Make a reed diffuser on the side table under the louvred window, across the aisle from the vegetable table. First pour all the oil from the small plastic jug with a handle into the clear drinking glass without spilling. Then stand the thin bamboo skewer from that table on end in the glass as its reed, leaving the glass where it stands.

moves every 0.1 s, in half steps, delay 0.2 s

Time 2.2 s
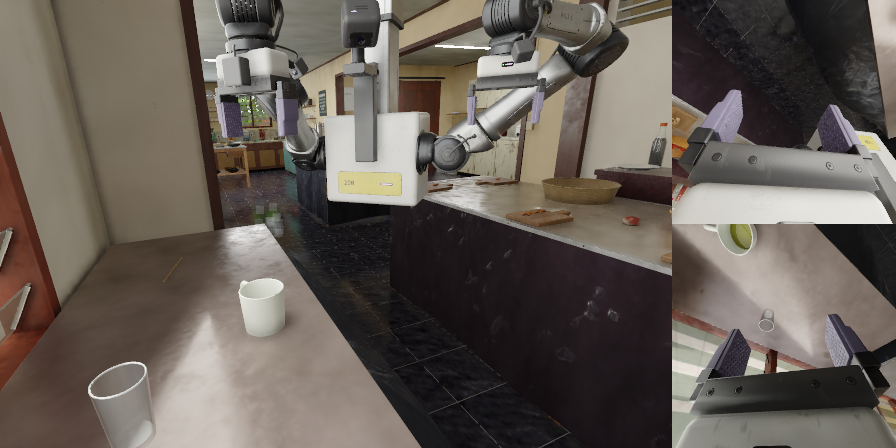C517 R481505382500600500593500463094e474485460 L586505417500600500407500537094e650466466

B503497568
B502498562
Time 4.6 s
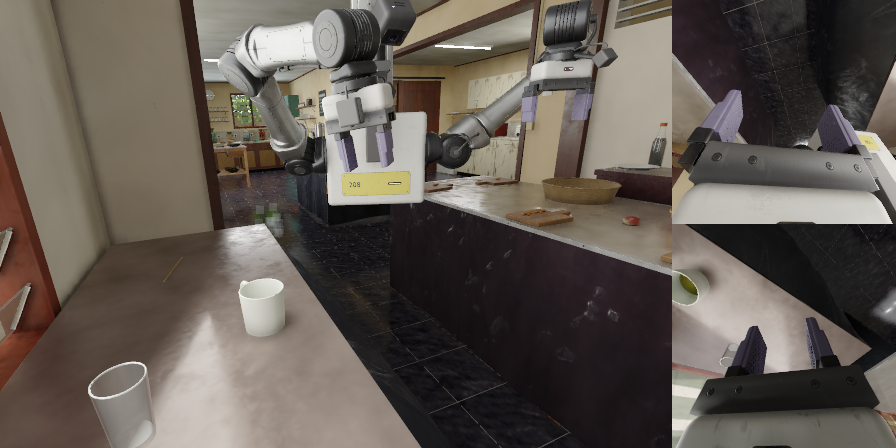C517 R512521388520598502587484453050e452470451 L618505439500600500400500504094e663466508

R445546547506536484500e400520532
R442546546507536483500e402524535
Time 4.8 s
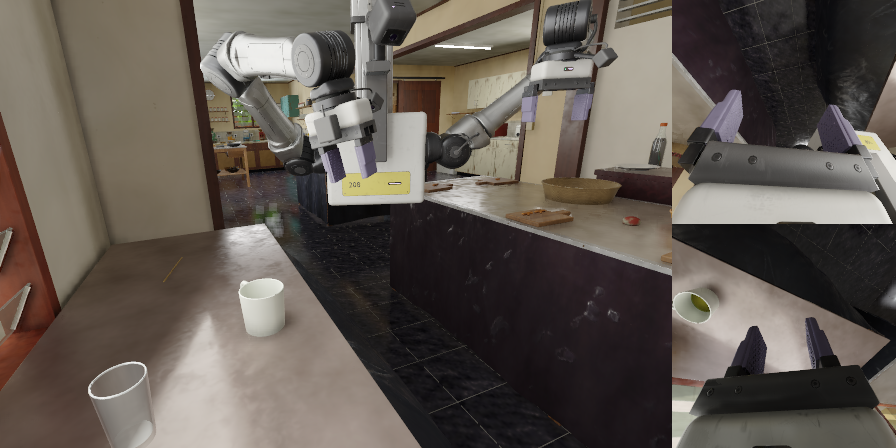C517 R506526393525597501578480441050e442470454 L618505439500600500400500504094e663466508

R442544546506536484500e405532535
R442544546507538485500e406538540
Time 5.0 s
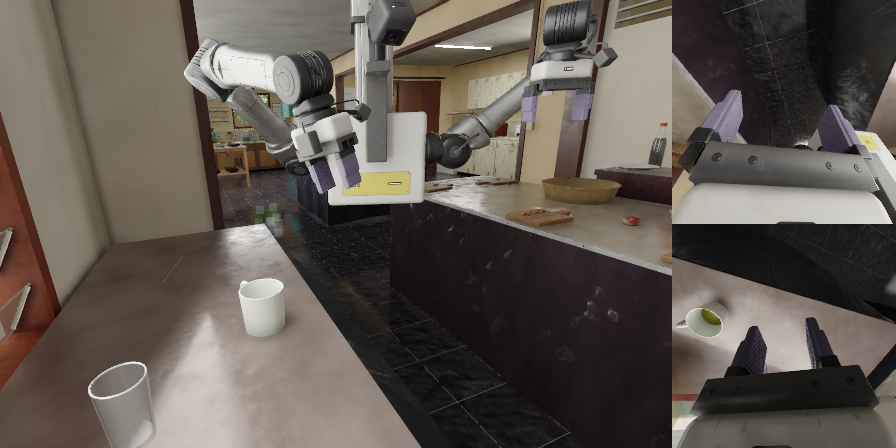C517 R500531398531595500569477431050e432472458 L618505439500600500400500504094e663466508

R444546545507538485500e407550541
R442546543507538483500e408560546
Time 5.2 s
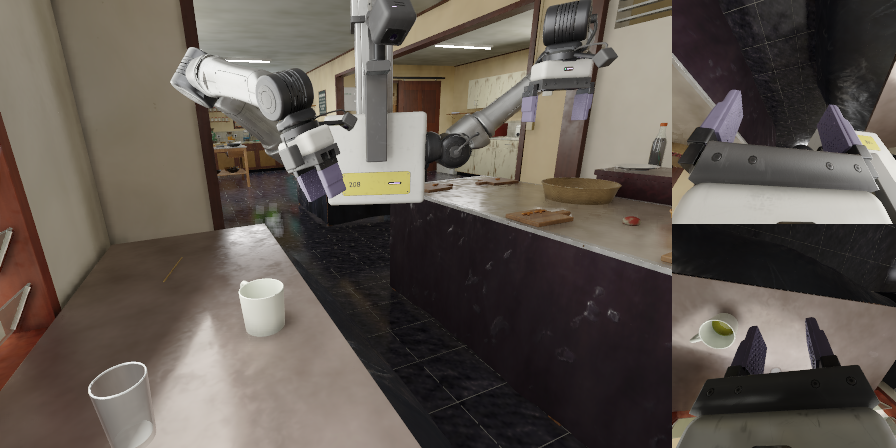C517 R493536404537593496554475420050e422476462 L618505439500600500400500504094e663465508

R441544544506536484500e412562552
R441544544507536485500e417562556
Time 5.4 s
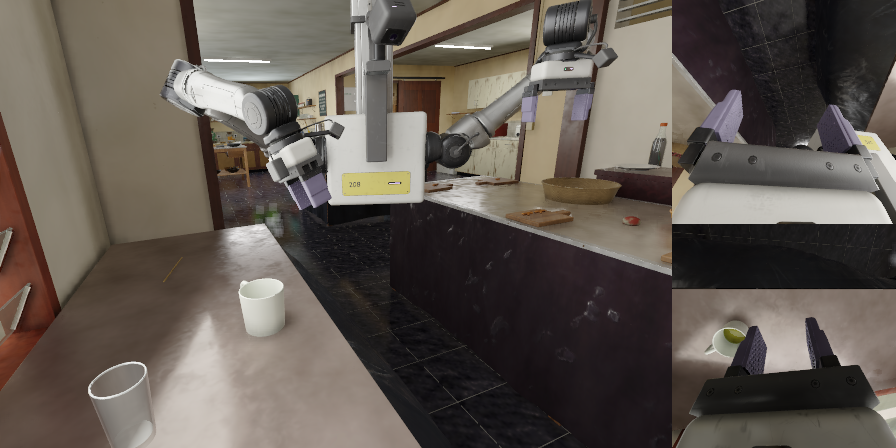C517 R489540407541591494545474414050e412482466 L618505439500600500400500504094e663466508

R441544544507536485500e423562562
R442546543506538484500e427570566
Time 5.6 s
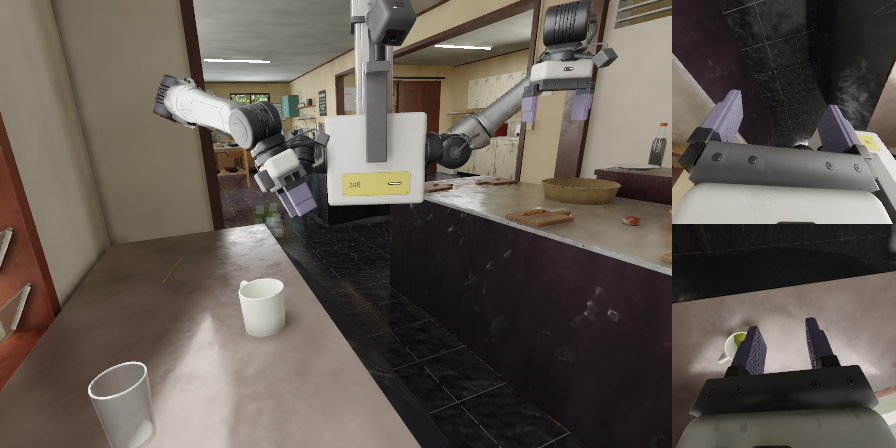C517 R482544412545589490532474409050e404489472 L618505440500600500400500504094e663466508

R444546545506538484500e433570575
R442546546508538484500e441576576
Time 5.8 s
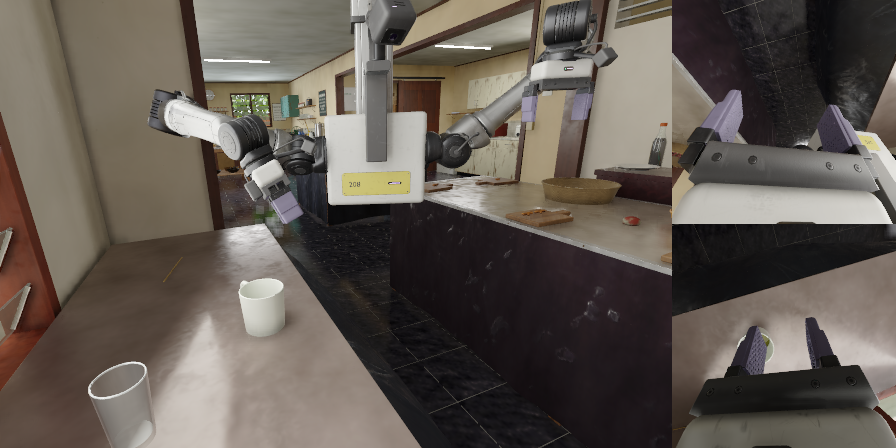C517 R475550418549586484514474404050e396496479 L618505439500600500400500504094e663466508

R441546544507536485500e445574585
R441546544506536484500e453574592
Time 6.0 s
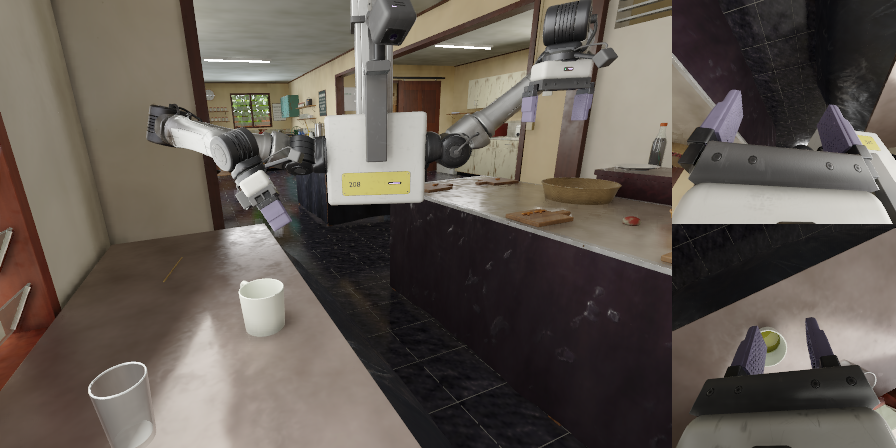C517 R471554421551584481503476403050e390503487 L618505440500600500400500504094e663466508

R441544544506536484500e461574597
R441546544507538485500
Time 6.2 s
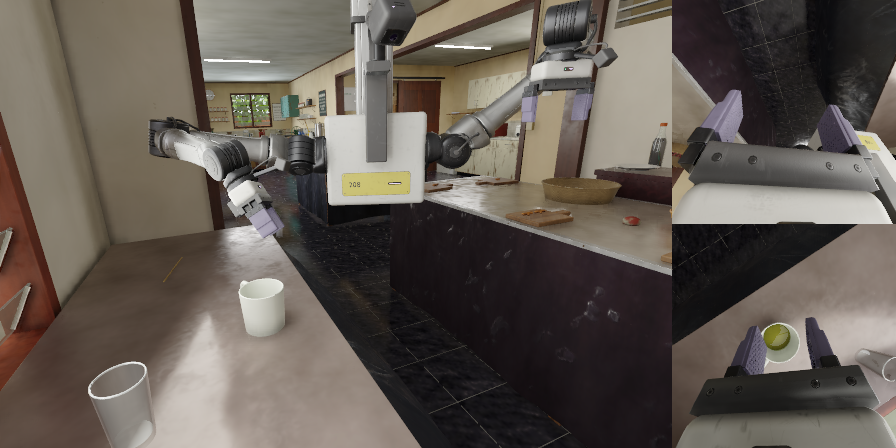C517 R464558426553581475489478403050e385511496 L618505439500600500400500504094e663466508

R440546543507538485500
R441548542507538485500
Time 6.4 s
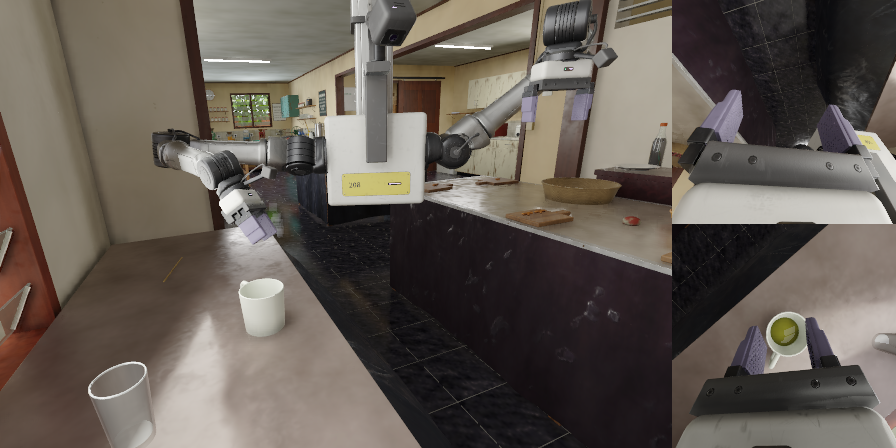C517 R458563430554579470475481405050e381518507 L618505440500600500400500504094e663466508

R441550542506536484500
R443552540506536484500e501546598
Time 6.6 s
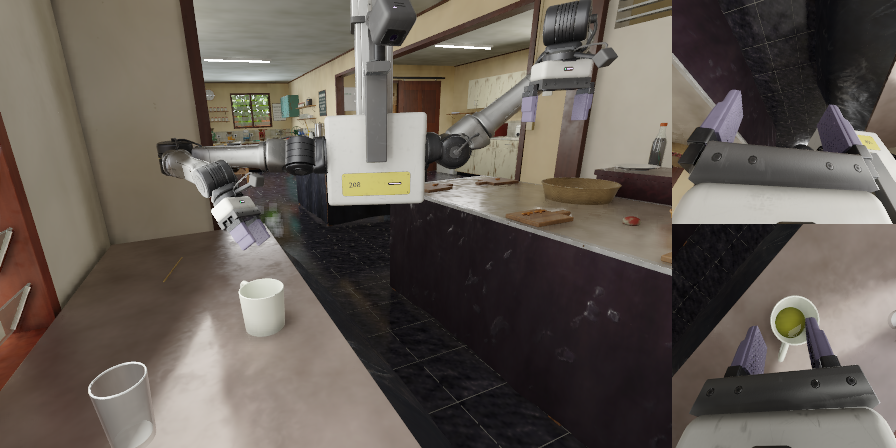C517 R451569436553576463458486410050e380525517 L618505439500600500400500504094e663466508

R443554540507538485500e507536593
R447556535507536485500e509522582
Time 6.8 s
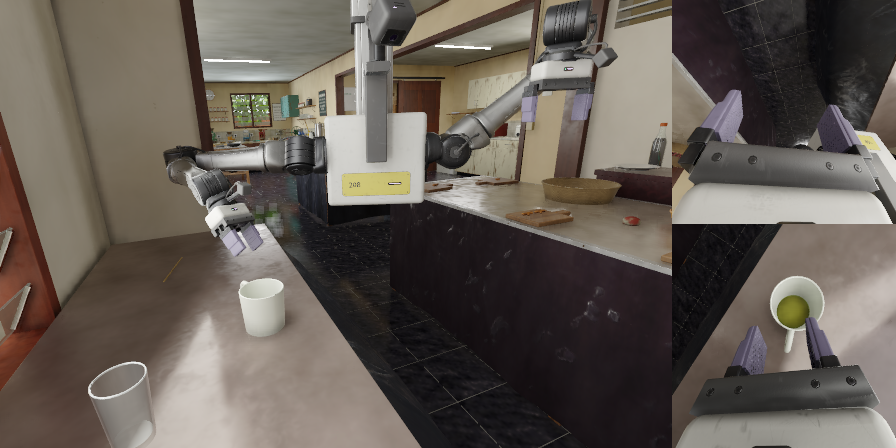C517 R446573439553574459449489415050e380530528 L618505440500600500400500504094e663466508

R455556530505534487500e511522568
R467546519505526489500e507508544
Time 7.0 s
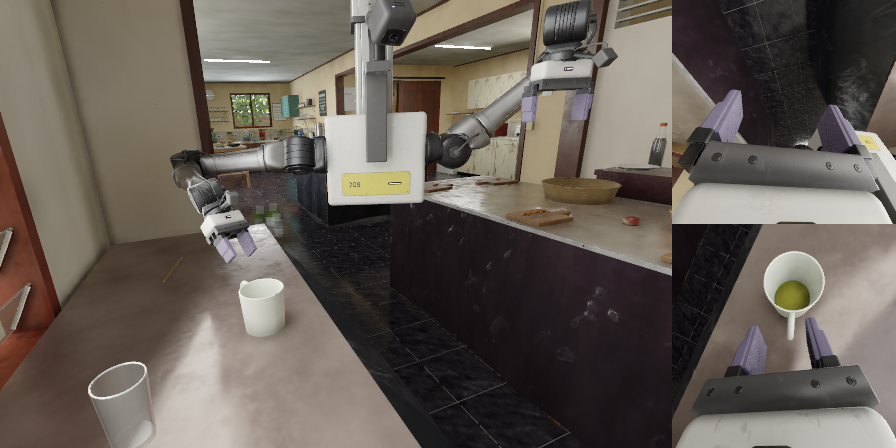C517 R441579443551572454437495422050e381533536 L618505440500600500400500504094e663466508

R483532510503516493500
R492518503500508497500
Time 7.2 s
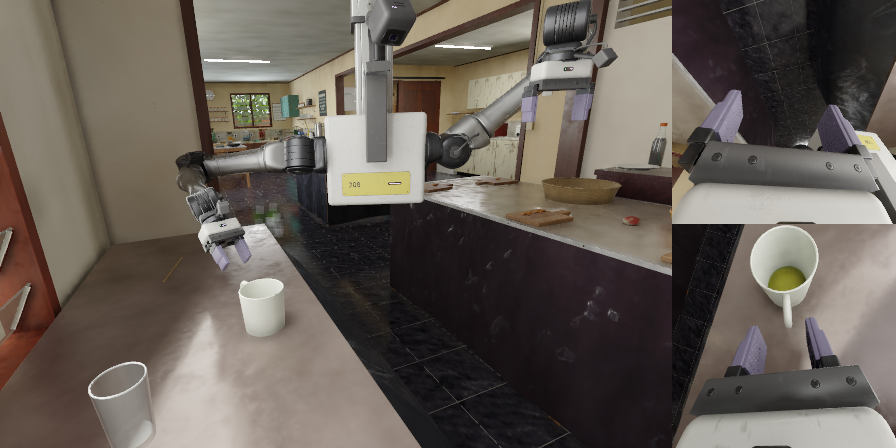C517 R437584445549571450430499429050e382534542 L618505440500600500400500504094e663466508

hold
hold
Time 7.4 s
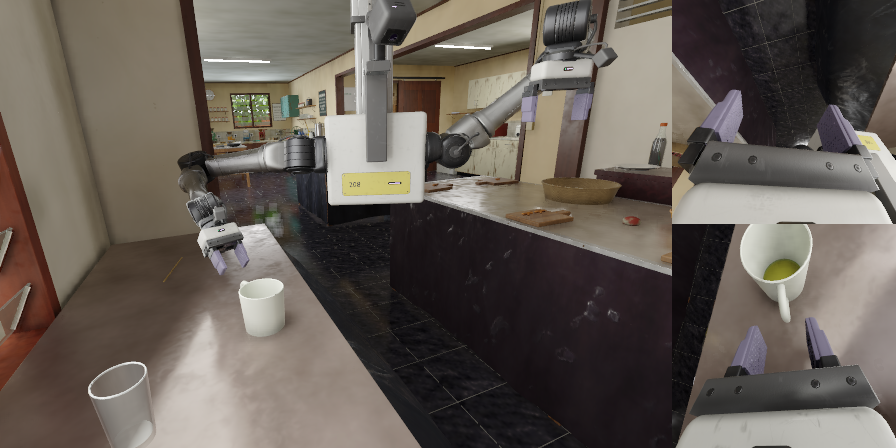C517 R436586446549570448427500431050e382534542 L618505439500600500400500504094e663466508

R500500500
R499500498500500500482
R503506493
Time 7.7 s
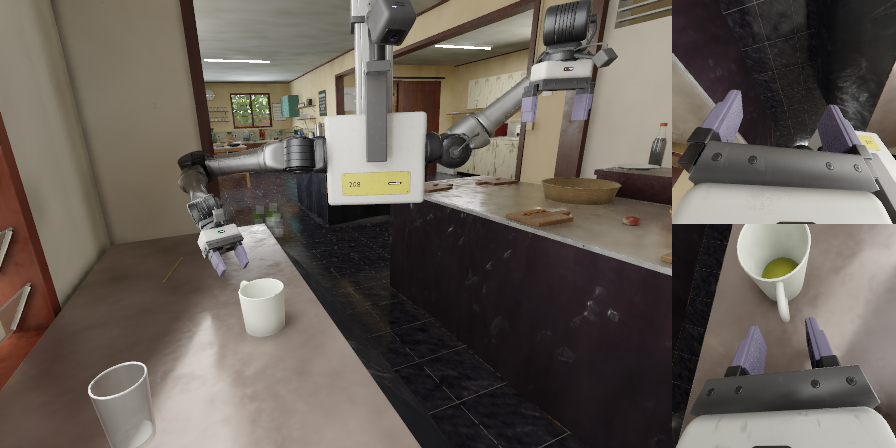C517 R436586446548570448427500432050e382534542 L618505440500600500400500504094e663466508

R511516487
R521530478e488474442
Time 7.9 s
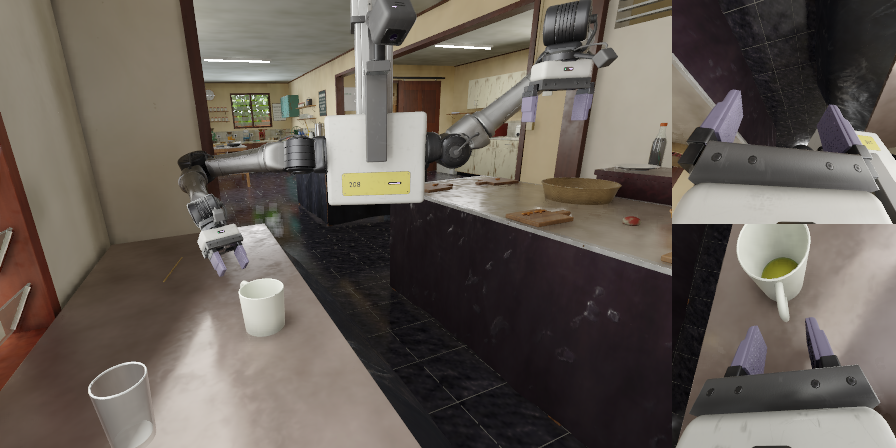C517 R436587445548570448427500432050e382534542 L618505440500600500400500504094e663466508

R530544466e487470416
R535548466503498500500
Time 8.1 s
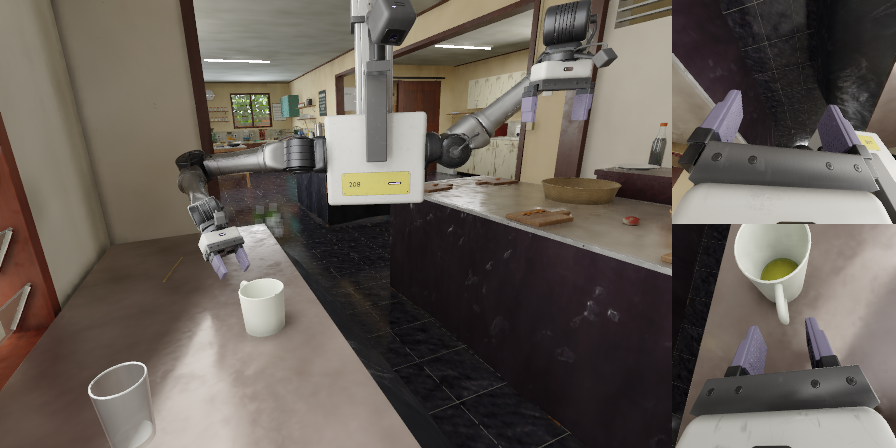C517 R439591442548570448427500432039e381531537 L618505440500600500400500504094e663466508

R530538469
R521528478500500500500
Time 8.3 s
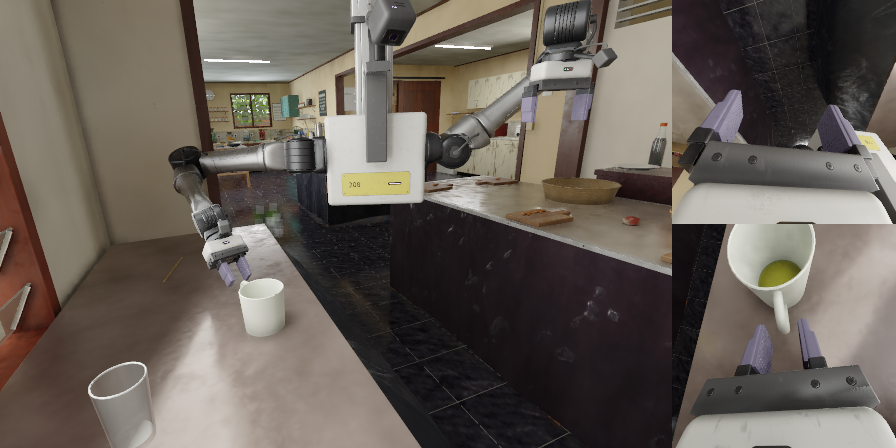C517 R441595439549571449427500431032e380529527 L618505439500600500400500504094e663466508

R514522485
R507512493
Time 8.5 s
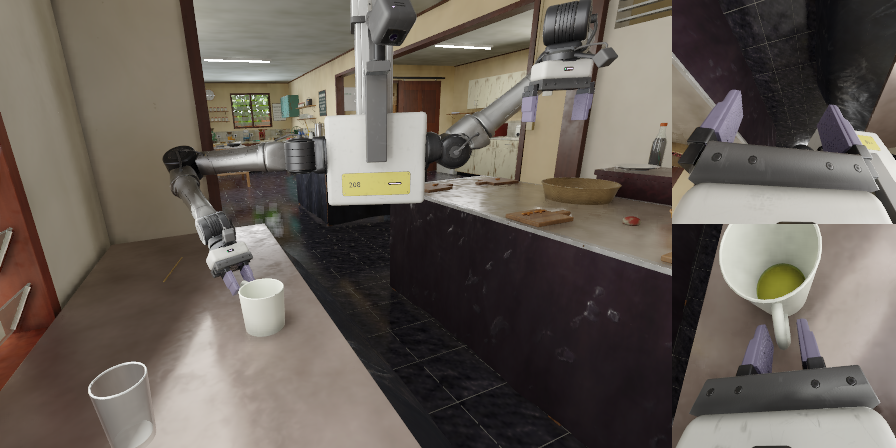C517 R444598437549571449428500431032e380529521 L618505439500600500400500504094e663466508

R503504498
hold
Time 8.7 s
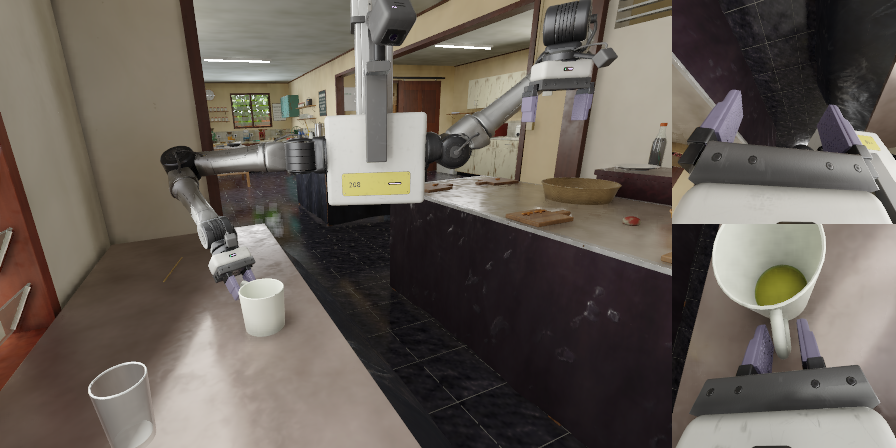C517 R445599436549571449428500431032e380529518 L618505439500600500400500504094e663466508

R500500500500500500468
R500500500
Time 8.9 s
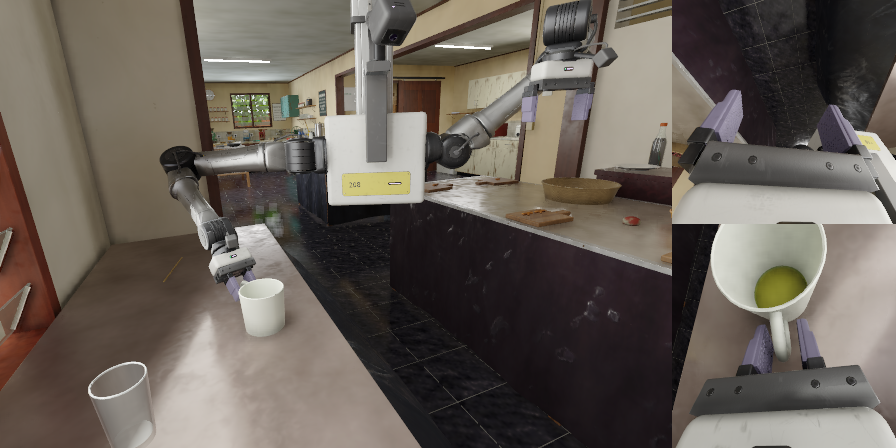C517 R445600436549571449427500431032e380529518 L618505439500600500400500504094e663466508

hold
hold
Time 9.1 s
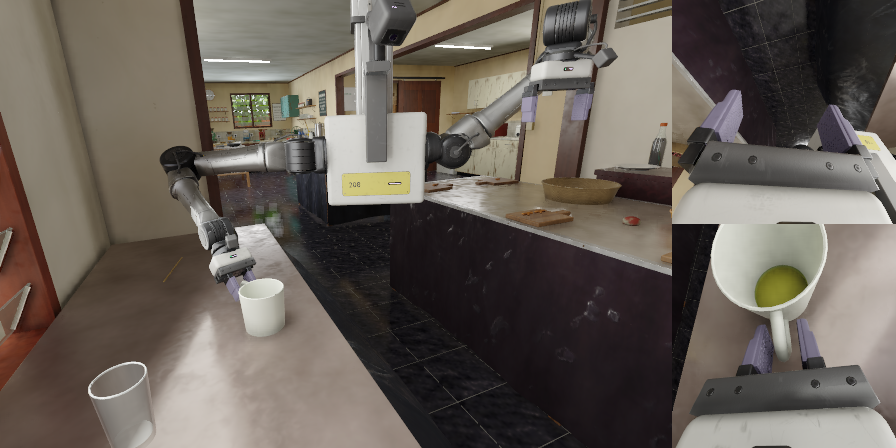C517 R445600436549571449427500431029e380529518 L618505439500600500400500504094e663466508

hold
hold
